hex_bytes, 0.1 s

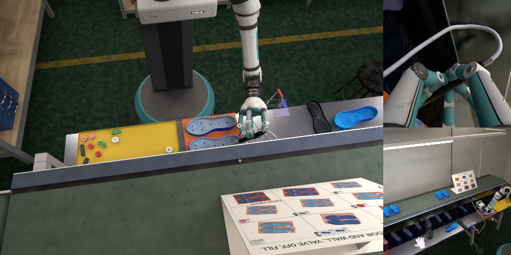R 232 864 381, -3 17 -98, -93 -36 -3, 16, tips 0 -10 139, 11 -9 141, 9 17 143, -8 18 144, -11 -9 141. Base. Camera 1035, 0 90 43, 100 0 0

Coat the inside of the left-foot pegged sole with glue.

81381E7F6800800800FDD800800800800800800800800800800800800800800800800800800
